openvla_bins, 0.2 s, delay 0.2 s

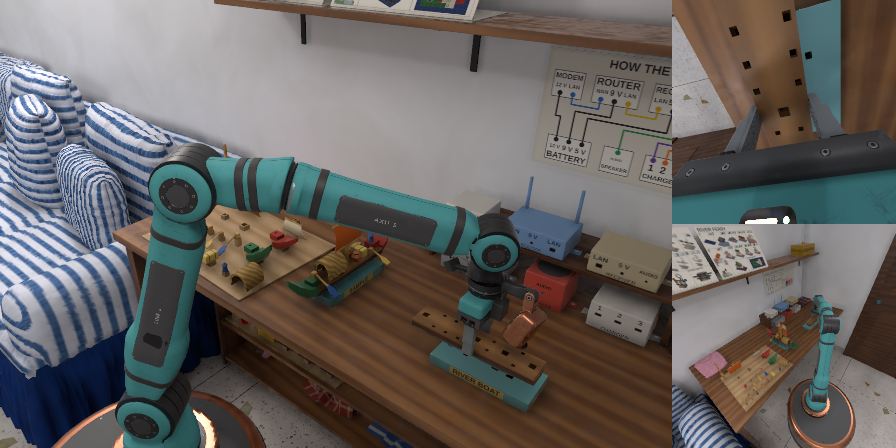R 276 227 1061, 0 87 49, 65 -37 66, 58. Base. Camera 1609, -1 -88 -48

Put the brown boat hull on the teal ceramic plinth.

128 131 130 128 128 128 111 128 128 128
